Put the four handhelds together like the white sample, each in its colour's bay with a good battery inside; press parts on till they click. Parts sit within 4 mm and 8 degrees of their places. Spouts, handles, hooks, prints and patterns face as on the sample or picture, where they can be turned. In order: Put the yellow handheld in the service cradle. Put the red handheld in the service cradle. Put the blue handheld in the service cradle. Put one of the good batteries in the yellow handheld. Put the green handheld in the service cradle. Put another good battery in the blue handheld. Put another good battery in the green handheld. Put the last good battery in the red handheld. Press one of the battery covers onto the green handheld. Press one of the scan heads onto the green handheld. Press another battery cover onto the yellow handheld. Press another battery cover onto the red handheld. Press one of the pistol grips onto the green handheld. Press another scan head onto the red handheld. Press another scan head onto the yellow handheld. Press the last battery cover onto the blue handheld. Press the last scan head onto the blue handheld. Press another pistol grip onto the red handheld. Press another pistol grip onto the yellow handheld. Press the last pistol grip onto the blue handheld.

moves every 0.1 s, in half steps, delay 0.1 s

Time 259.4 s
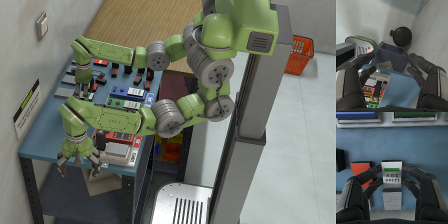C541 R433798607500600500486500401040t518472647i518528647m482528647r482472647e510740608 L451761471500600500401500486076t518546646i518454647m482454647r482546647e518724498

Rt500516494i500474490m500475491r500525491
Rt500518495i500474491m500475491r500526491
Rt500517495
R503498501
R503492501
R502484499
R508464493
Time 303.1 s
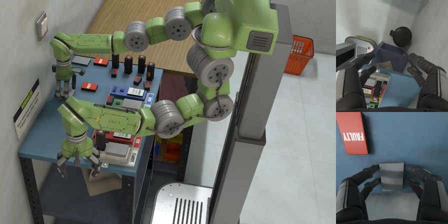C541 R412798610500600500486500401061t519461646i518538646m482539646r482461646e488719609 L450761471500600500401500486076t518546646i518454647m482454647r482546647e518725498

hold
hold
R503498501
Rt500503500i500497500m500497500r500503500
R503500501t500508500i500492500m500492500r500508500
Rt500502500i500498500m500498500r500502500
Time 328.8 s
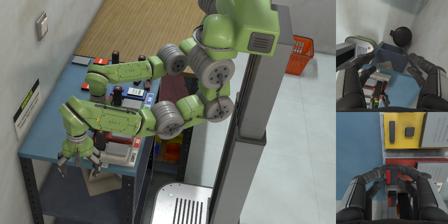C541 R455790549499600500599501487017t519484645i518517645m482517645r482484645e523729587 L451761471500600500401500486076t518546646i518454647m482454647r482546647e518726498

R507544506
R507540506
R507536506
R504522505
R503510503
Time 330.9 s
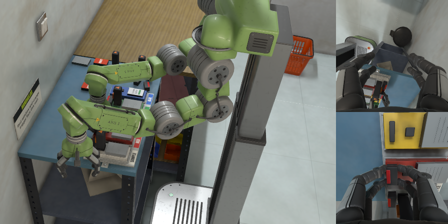C541 R455790549500600500599500487018t519484645i518518646m482517646r482483646e523729587 L450761471500600500401500486076t518546646i518454647m482454647r482546647e518726498

Rt500499500i500501500m500501500r500499500
Rt500499499i500501499m500501499r500499499
Rt500498500i500502500m500502500r500498500
R503494501t500490500i500510500m500510500r500491500
R501484504500502500500t500485501i500514501m500515501r500485501
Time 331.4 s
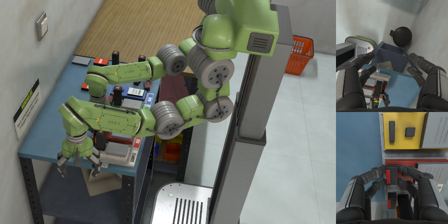C541 R455790549500600500599500487028t519478646i518522646m482522646r482478646e523729587 L450761471500600500401500486076t518546646i518454647m482454647r482546647e518726498

R498466516500506500500r500488501
R490450534500514500500
R478448567500528500500r500497500
R469458599500542500500
R465476622500554500500
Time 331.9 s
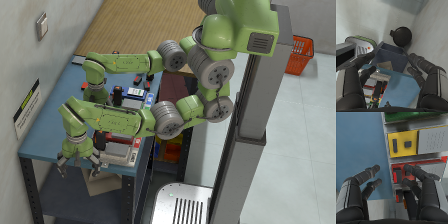C541 R451780562500600500595500469051t519466646i518534646m482534647r482466647e522726592 L451761471500600500401500486076t518546646i518454647m482454647r482546647e518726498

R467488632500560500500
R476500639500566500500
R490506640502568499500
R509510639502570499500
R529510635502572499500
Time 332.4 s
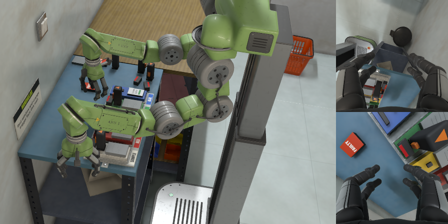C541 R446780597500600499561499421051t519466646i518534646m482534647r482466647e522728605 L450761471500600500401500486076t518546646i518454647m482454647r482546647e518726498

R553512627502572499500
R574514619502570499500
R591514608502568499500
R602514597502564499500
R606516587502560499500
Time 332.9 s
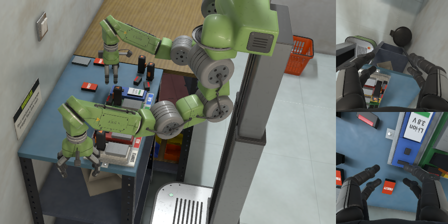C541 R465783627499600499503499400051t519466646i518534646m482534647r482466647e540735613 L451761471500600500401500486076t518546646i518454647m482454647r482546647e518726498

R602520577502556499500
R587522562501544497500
R565524545501532497500
R538520526501518497500
R517514510502508499500
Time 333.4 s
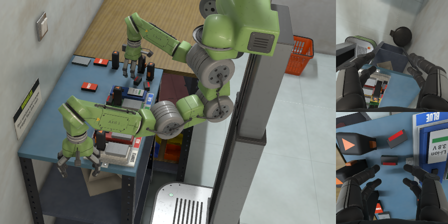C541 R484788642500600500467499405051t519466646i518534646m482534647r482466647e554739611 L451761471500600500401500486076t518546646i518454647m482454647r482546647e517726498

R505508502
R504504500500500500500
hold
hold
R502504499
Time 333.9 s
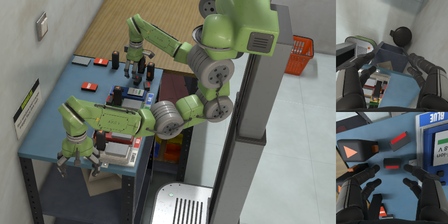C541 R485790642500600500466500406051t519466646i518534646m482534647r482466647e554740611 L451761471500600500401500486076t518546646i518454647m482454647r482546647e518726498

R502514499500502500500
R500528500
R501536502500502500500
R503530501
R503520501
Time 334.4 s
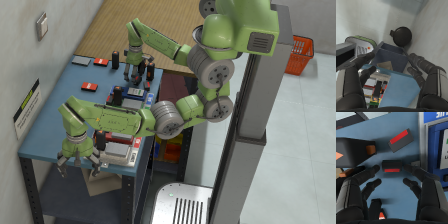C541 R485796642500600500465500406051t519466646i518534646m482534647r482466647e555743611 L450761471500600500401500486076t518546646i518454647m482454647r482546647e518726498

hold
R502502499
hold
hold
R503500501t500503500i500497500m500497500r500503500
R503502501t500508500i500492500m500492500r500508500
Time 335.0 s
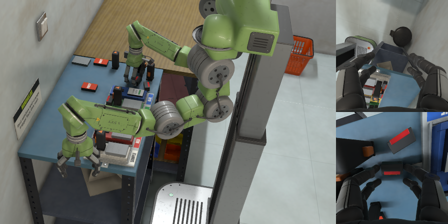C541 R485798642500600500465500406051t519466646i518533646m482534647r482466647e555743611 L451761471500600500401500486076t518546646i518454647m482454647r482546647e518726498

Rt500502500i500497500m500497500r500503500
Rt500509498i500486497m500486497r500514497
Rt500517495i500475492m500476492r500524492
Rt500523492i500468488m500470488r500530488
Rm500479491r500521491
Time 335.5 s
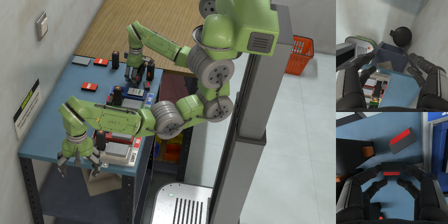C541 R485798642500600500465500406040t519471646i518528646m482509640r482491640e555743611 L451761471500600500401500486076t518546646i518454647m482454647r482546647e518726498

Rt500526491i500465486m500487495r500513495
R500494500r500509497
R499486498
R489468489
R475450476500498500500
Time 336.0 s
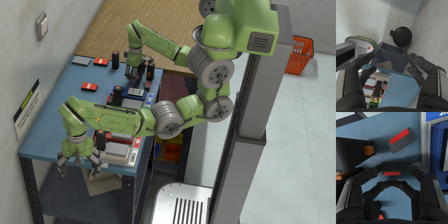C541 R484795641500600500465500406040t519472646i518528646m482505640r482494640e554742611 L451761471500600500401500486076t518546646i518454647m482454647r482546647e518726498

R449440454500494500500
R429442431500492500500
R420446414500492500500
R421450405500490500500
R428452397498490501500
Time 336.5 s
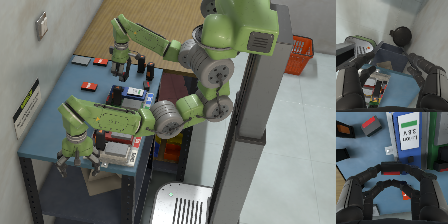C541 R466781623500600501472501404040t519472646i518528646m482505640r482494640e540736611 L450761471500600500401500486076t518546646i518454647m482454647r482546647e518726498

R440452388498490501500
R454454381498490501500
R467458375498490501500
R481472374498490501500
R491488376498490501500
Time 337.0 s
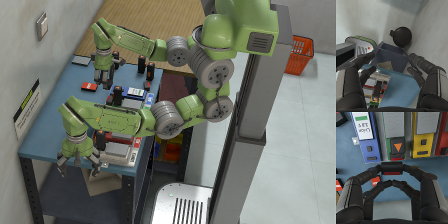C541 R455770591500600501480501402040t519472646i518528646m482505640r482494640e527730603 L451761471500600500401500486076t518546646i518454647m482454647r482546647e518726498

R499518395498490501500e486506465
R502546415
R504564447498496501500
R502564473
R503548492
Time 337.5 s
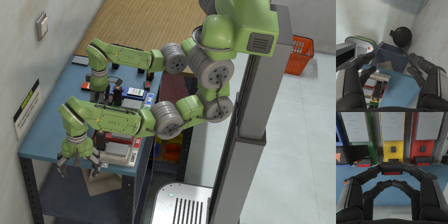C541 R454781572501600501485501401040t519472646i518528646m482505640r482494640e525735596 L450761471500600500401500486076t518546646i518454647m482454647r482546647e518726498

R504526500
R503508503
hold
hold
R501506504498498501500i500464486r500511495
R501512504
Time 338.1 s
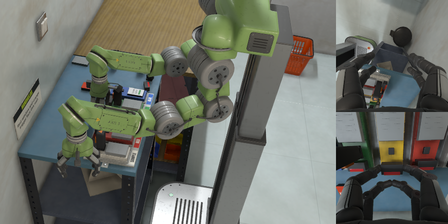C541 R454785571500600500486500401040t519472646i518528646m482505640r482494640e526737596 L451761471500600500401500486076t518546646i518454647m482454647r482546647e518726498

R503514503
R503512501
R503512501
R503510501
R501510502
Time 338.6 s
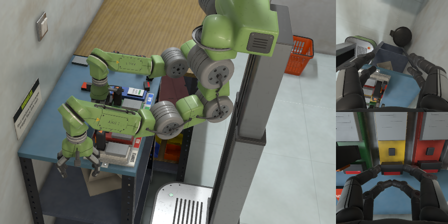C541 R454789572500600500486500401040t519472646i518528646m482506640r482494640e526739596 L450761471500600500401500486076t518546646i518454647m482454647r482546647e518726498

R503516503
R505524502
R508532503
R508538503
R506542504
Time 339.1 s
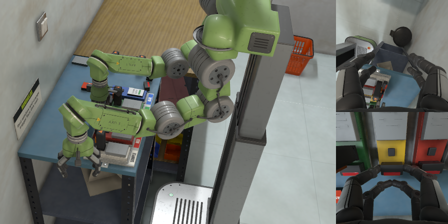C541 R454790571500600499486499401040t519472646i518528645m482506640r482494640e526740597 L451761471500600500401500486076t518546646i518454647m482454647r482546647e517726498

R506538504t499526491i500463486m500488494r500511494
R507534506t499528490i500461484m500487493r500513493
R504520505t499530490i500460484m500485492r500515492
R501506504t500530489i500459483
R501504504
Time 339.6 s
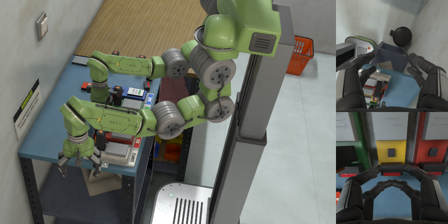C541 R454791571501600499486499401039t518472646i518528645m482505640r482495640e526740596 L451761471500600500401500486076t518546646i518454647m482454647r482546647e517726498

hold
Rt500529489i500460483m500486492r500514492
hold
R503504503t500528490i500461484m500487493r500513493
R503498503
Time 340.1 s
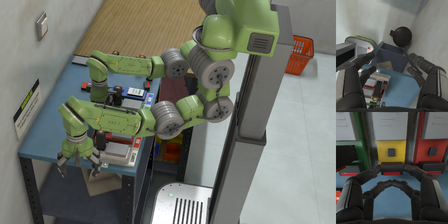C541 R454791571500600499486499401040t519472646i518528646m482505640r482495640e526740596 L451761471500600500401500486076t518546646i518454647m482454647r482546647e518726498

R503490503
hold
Rt499526490i500462484m500489494r500511494
Rt499525491i500463485m500490495r500510495
Rt500524492i500465487m500491496r500509496
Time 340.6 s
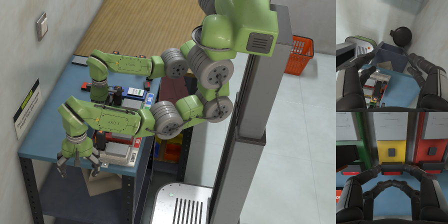C541 R454790572500600500486500401040t519473646i518529646m482505640r482495640e527740597 L450761471500600500401500486076t518546646i518454647m482454647r482546647e518726498

hold
Rm500492496r500508496
Rt500523492i500466487
Rt500522493i500468488m500493497r500506497
R503498501t500517495i500475493m500495498r500505498
R503502501t500506498i500491498m500498499r500502499
R503506501t500499500i500501500m500501500r500499500
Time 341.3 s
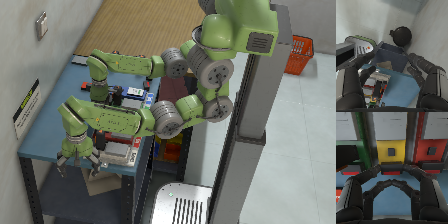C541 R454790572500600500486500401041t519472646i518529647m482506641r482494641e527740597 L450761471500600500401500486076t518546646i518454647m482454647r482546647e518726498

R503504501t500499500i500501500m500501500
Rt500499500i500502500m500502500r500499500
Rt500498500i500502500m500502500r500498500
Rt500495500i500505500m500508502r500491502
R503496501t500492500i500507500m500520504r500479504
R503488501t500495500i500505500m500522505r500478505
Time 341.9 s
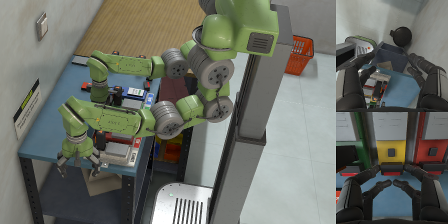C541 R454791572500600500486500401051t519466646i518533646m482512642r482488642e527740597 L450761471500600500401500486076t518546646i518454647m482454647r482546647e518726498

R503470501t500499500i500501500m500517503r500483503
R503448501t500502500i500498500m500510502r500491502
R501424504r500495501
R501406504
R503396501m500502500
